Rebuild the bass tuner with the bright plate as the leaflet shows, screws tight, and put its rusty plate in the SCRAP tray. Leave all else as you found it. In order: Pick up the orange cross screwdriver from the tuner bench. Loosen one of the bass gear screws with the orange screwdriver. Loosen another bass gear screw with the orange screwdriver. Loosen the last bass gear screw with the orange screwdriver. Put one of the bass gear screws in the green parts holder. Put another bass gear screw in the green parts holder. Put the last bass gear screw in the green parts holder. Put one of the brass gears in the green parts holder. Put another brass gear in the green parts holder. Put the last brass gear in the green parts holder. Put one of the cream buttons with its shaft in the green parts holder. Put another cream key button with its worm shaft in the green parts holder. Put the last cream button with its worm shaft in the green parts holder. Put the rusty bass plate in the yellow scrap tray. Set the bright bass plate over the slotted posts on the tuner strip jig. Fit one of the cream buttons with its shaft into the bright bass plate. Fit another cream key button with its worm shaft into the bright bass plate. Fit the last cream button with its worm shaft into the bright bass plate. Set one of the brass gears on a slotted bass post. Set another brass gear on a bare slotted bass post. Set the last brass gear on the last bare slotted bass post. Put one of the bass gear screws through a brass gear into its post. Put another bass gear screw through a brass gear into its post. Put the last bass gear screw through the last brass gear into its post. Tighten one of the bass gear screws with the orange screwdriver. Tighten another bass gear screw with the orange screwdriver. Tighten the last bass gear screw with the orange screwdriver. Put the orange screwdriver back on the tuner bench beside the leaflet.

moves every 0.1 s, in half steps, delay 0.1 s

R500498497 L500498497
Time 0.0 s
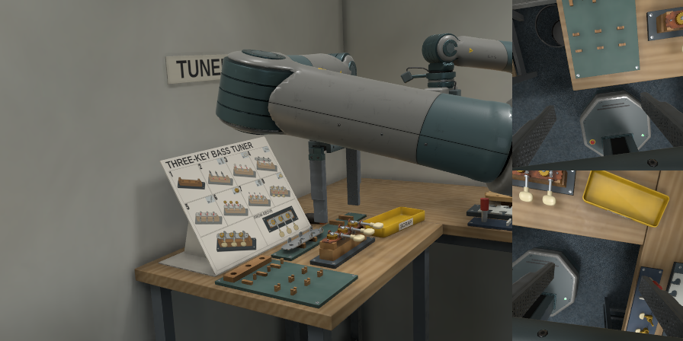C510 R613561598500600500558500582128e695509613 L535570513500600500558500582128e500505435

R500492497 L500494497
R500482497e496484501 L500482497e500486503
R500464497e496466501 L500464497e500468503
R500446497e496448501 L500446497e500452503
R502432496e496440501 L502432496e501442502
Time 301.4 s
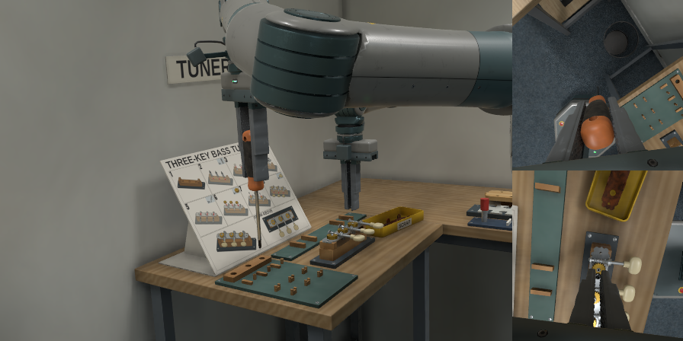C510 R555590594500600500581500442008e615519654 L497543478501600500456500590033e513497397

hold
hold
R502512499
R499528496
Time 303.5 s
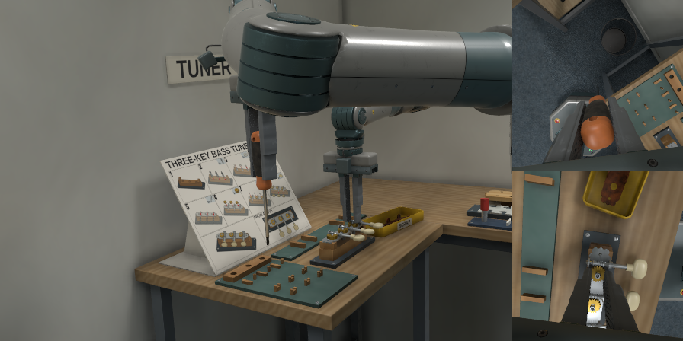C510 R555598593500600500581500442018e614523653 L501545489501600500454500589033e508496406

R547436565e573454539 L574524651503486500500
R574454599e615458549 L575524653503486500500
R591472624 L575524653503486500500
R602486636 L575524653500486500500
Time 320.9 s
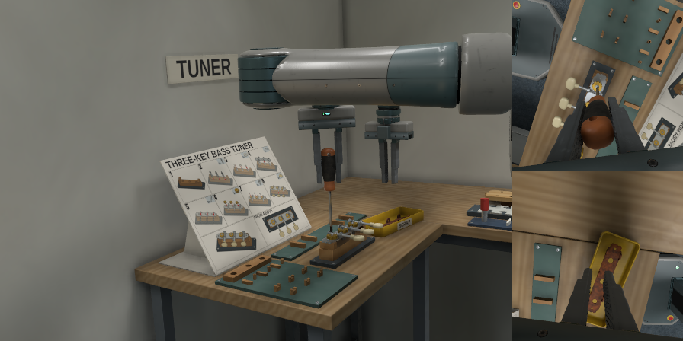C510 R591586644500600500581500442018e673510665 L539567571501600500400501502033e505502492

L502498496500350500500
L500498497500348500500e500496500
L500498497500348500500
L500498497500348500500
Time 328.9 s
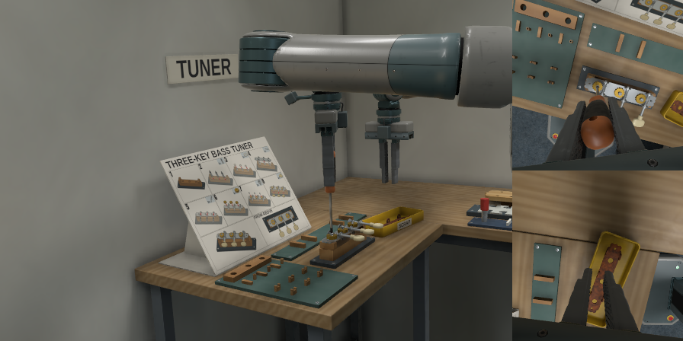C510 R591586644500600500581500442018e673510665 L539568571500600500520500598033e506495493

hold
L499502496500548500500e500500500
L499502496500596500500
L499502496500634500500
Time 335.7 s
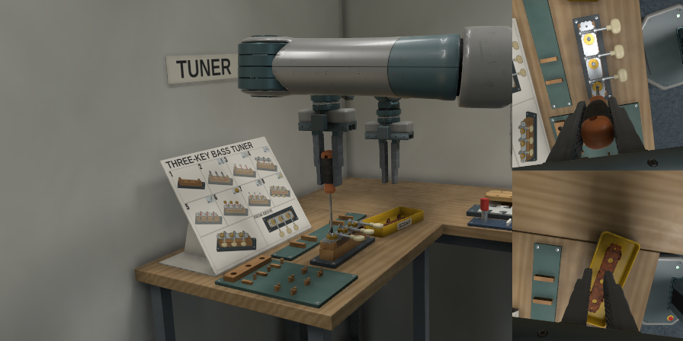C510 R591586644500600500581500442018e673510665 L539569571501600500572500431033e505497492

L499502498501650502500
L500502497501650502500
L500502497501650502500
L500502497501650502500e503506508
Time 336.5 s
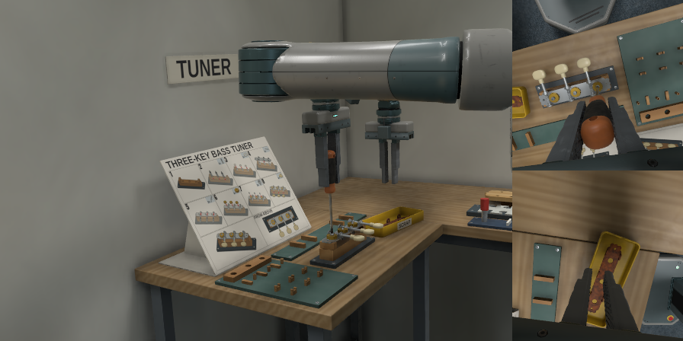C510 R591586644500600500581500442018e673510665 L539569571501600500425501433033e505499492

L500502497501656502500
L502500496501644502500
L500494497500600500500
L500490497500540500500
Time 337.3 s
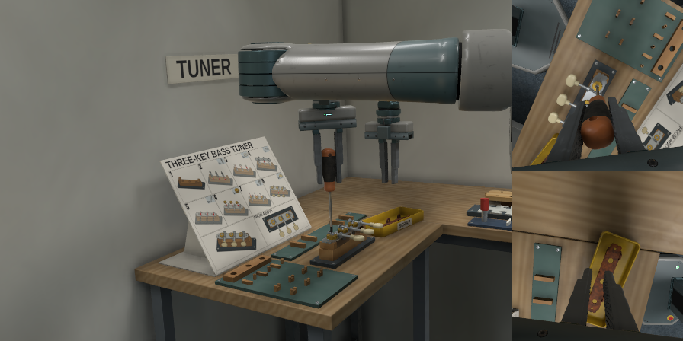C510 R591586644500600500581500442018e673510665 L539568571501600500400501491033e506500492

L499498496500350500500
L499498496500348500500e501492502
L500498497498348501500
L500496497498348501500
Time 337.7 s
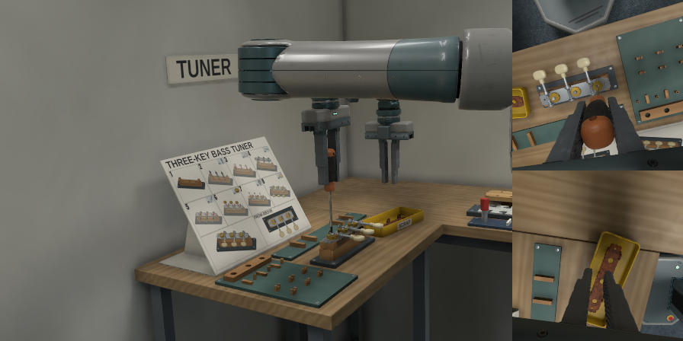C510 R591586644500600500581500442018e673510665 L538568571501600500440500420033e505499492

L502498496500348500500
L502498496500348500500e501494502
L501498494500348500500
L502498496500348500500
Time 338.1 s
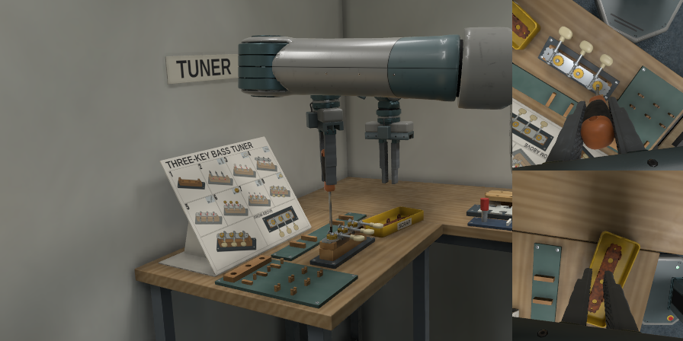C510 R591586644500600500581500442018e673510665 L539568571500600500520500402033e505497492

L502498496500348500500e502488503
L502498496500348500500
L502496496500348500500
L502498496500348500500
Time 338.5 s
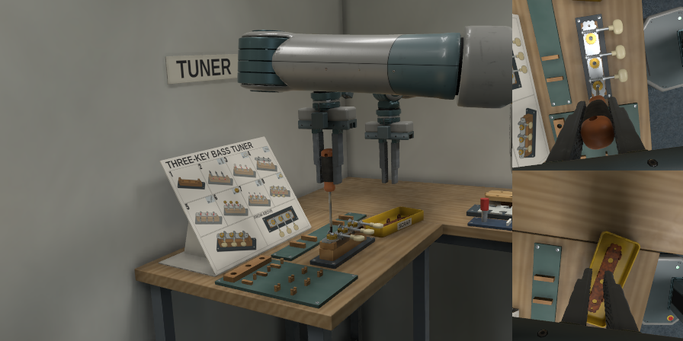C510 R591586644500600500581500442018e673510665 L539568571500600500587500451033e506495492

L500498497500348500500e503488505
L500498497500348500500
L502498499500348500500
L503496498500348500500e505486507
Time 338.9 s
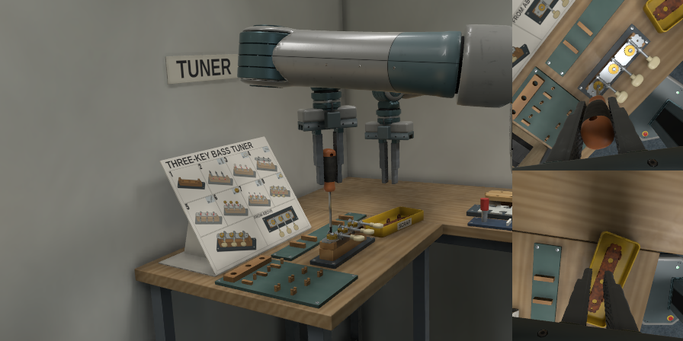C510 R591586644500600500581500442018e673510665 L539568571500600500595500533033e506493492

L503496498500352500500
L500496497500364500500
L500500497500388500500
L500506497500428500500
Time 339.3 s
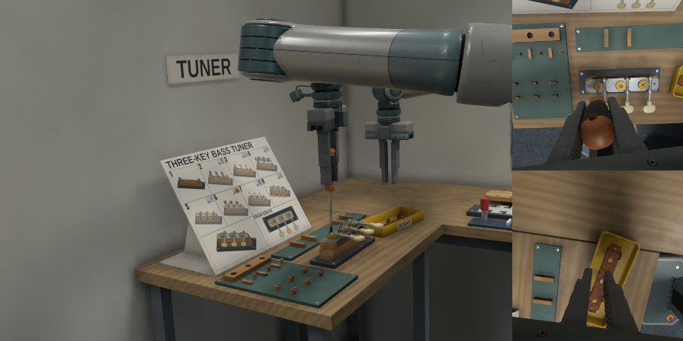C510 R591586644500600500581500442018e673510665 L539567571500600500542501591033e506491493

L500510497
L502510496502486499500
hold
hold
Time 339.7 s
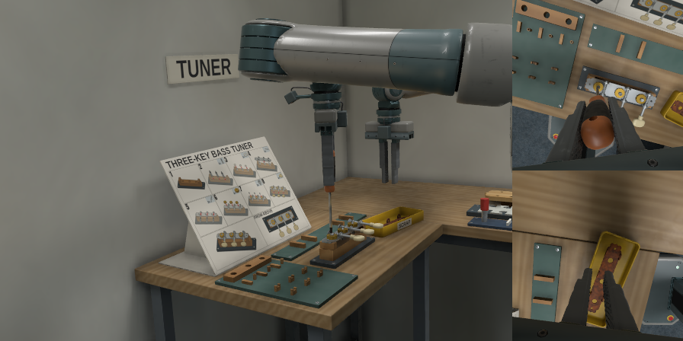C510 R591586644500600500581500442018e673510665 L539568571500600500519500598033e507491493

hold
L502498499500502500500
L502492499
L502490499
hold
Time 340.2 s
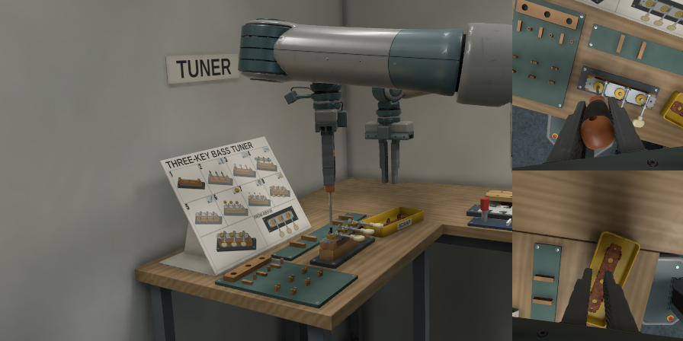C510 R591586644500600500581500442018e673510665 L539568571500600500519501598033e507491493

hold
hold
hold
hold
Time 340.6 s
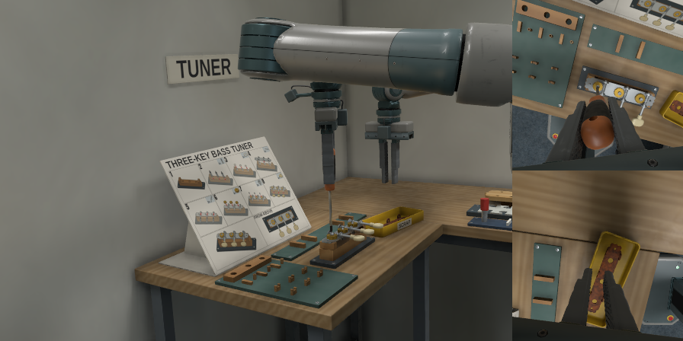C510 R591586644500600500581500442018e673510665 L539567571500600500520500598033e507490493

L502500496
L505500497
L505504497
L505508497500498500500e502502506
L502510496
L500508497
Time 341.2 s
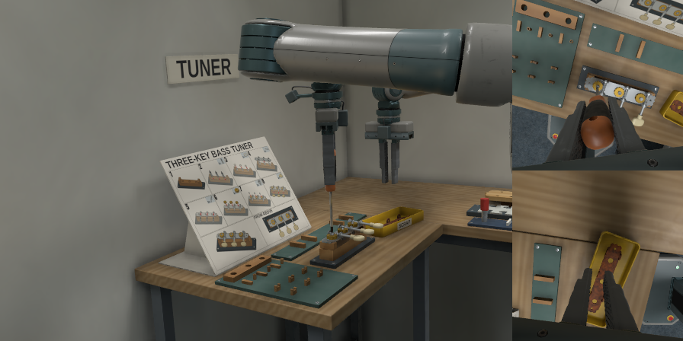C510 R591586644500600500581500442018e673510665 L539568571500600500519500598033e507491493

hold
hold
hold
L499502496500546500500
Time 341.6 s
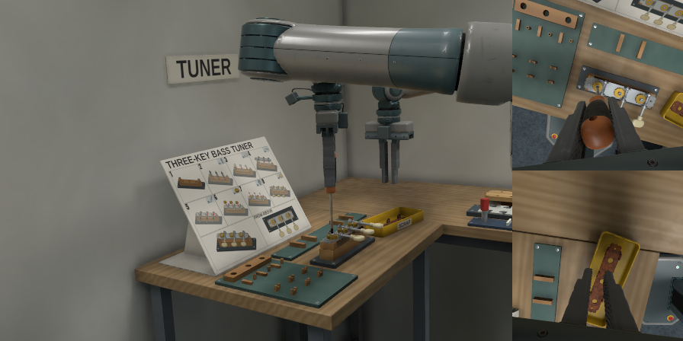C510 R591586644500600500581500442018e673510665 L539569571500600500519500598033e507491493

L498502494500592500500
L498502494500630500500e498514497
L498502494500644500500
L497502495500648500500
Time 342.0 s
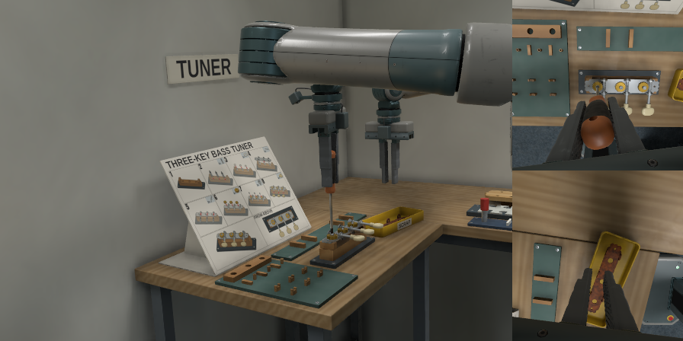C510 R591586644500600500581500442018e673510665 L539569571500600500554500584033e506492492

L498502497500648500500
L498502497501648502500e500512503
L498502497501648502500
L498502497501650502500
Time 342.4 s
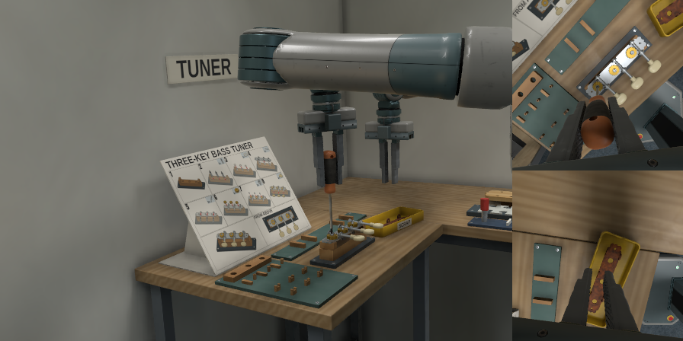C510 R591586644500600500581500442018e673510665 L539569571501600500598499519033e506494492

L499502498501650502500
L499502498501650502500e501512504
L499502498501648502500
L499502498501648502500
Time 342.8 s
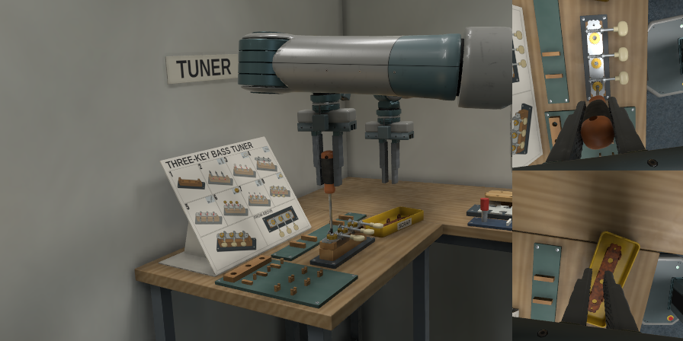C510 R591586644500600500581500442018e673510665 L539569571501600500580499440033e506496492

L499502498501648502500
L500502500501648502500e502510506
L500502500501650502500
L502502499501650502500
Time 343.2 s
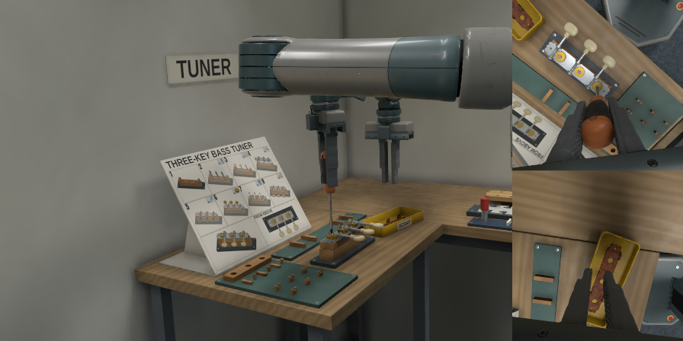C510 R591586644500600500581500442018e673510665 L539569571501600500511499401033e506498492

L500502497503650500500e500508500
L500502497502650499500
L500502497502652499500
L500502497500654500500e501512504
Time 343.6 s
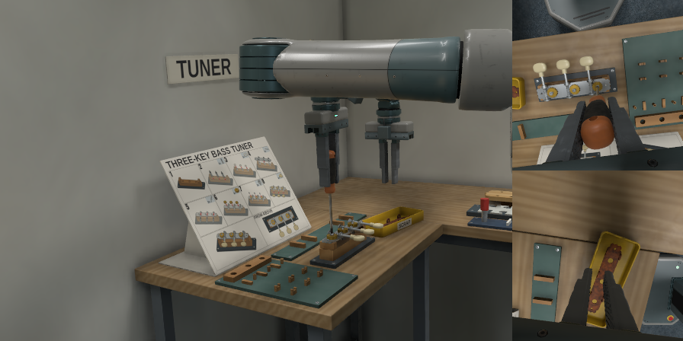C510 R591586644500600500581500442018e673511665 L539569571501600499434500425033e506498493

L502502496501654502500
L502502496501644502500
L502502496500604500500
L500502497500558500500
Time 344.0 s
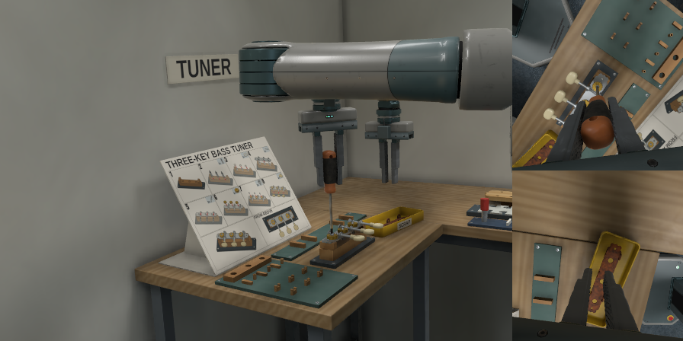C510 R591586644500600500581500442018e673510665 L539569571500600500400500499033e506500493

hold
hold
hold
hold
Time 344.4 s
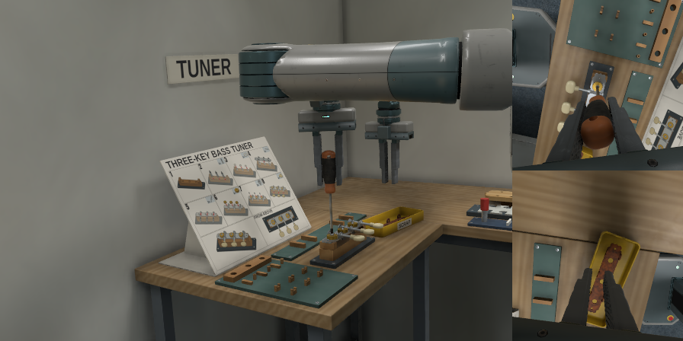C510 R591586644500600500581500442018e673510665 L539569571500600499403500523033e506500493

L500496497
L500490497500494500500e501490502
L500488497500456500500e502484503
L500488497501410502500
L499490496501374502500
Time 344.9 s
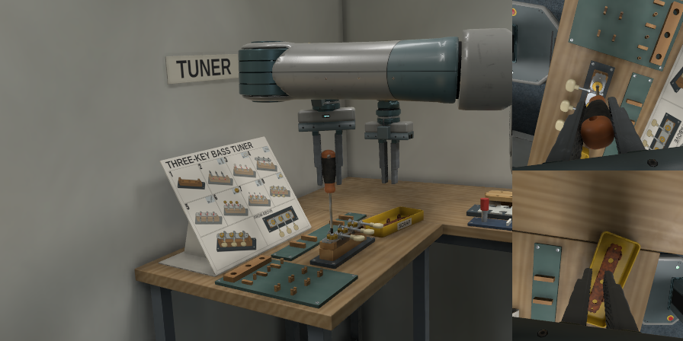C510 R591586644500600500581500442018e673510665 L539568571501600499401501512033e506499493

L499496496501360502500
L499498496500356500500e501494502
L499498498500354500500
L500498497500352500500
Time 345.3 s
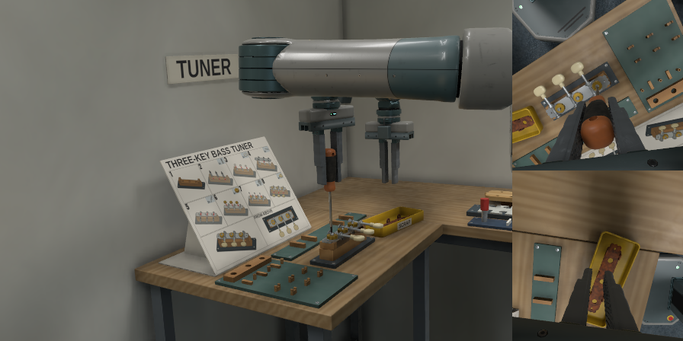C510 R591586644500600500581500442018e673510665 L539568571500600500420500440033e506498493

L500498497500352500500
L501498494500352500500e501492502
L501498494500352500500
L501498494500352500500
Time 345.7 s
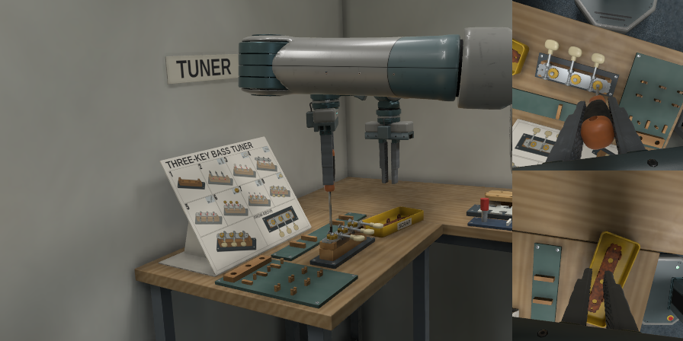C510 R591586644500600500581500442018e673510665 L538568571500600500490500400033e506497492

L501498494500352500500e502490503
L499496496500352500500
L500496497500354500500
L502498496500364500500e503488505
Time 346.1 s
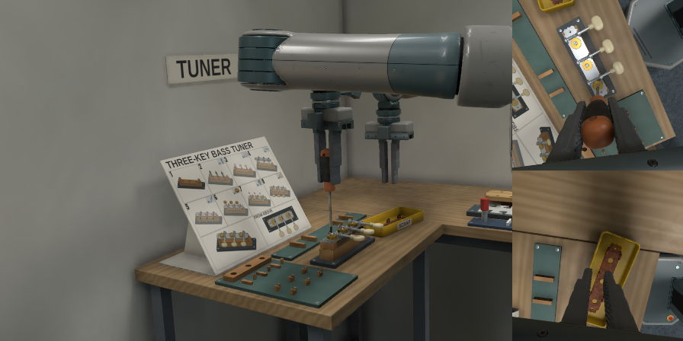C510 R591586644500600500581500442018e673510665 L538568571500600500566500425033e506495492

L502500496500382500500
L502504496500420500500
L502508496
L502508496
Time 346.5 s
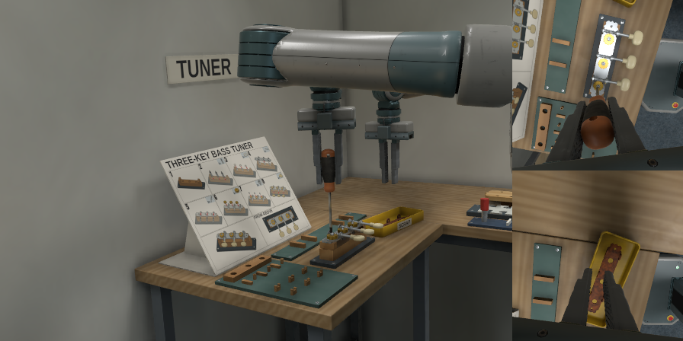C510 R591586644500600500581500442018e673510665 L539568571500600500597500477033e506493492

L500506497
hold
hold
L499502498500546503500
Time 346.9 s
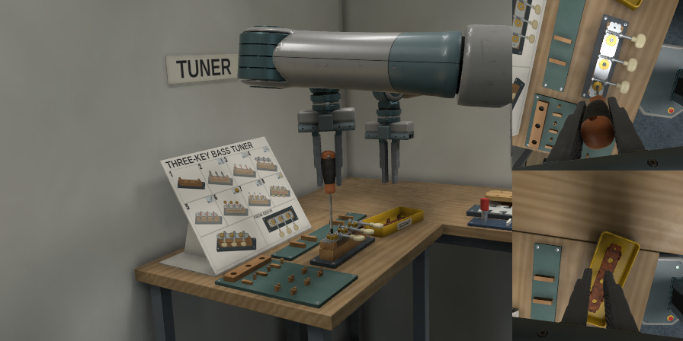C510 R591586644500600500581500442018e673510665 L539569571501600500598499480033e506494492

L499502498501592502500
L499502498501630502500e501512504
L498502497501646502500
L499502498501650502500
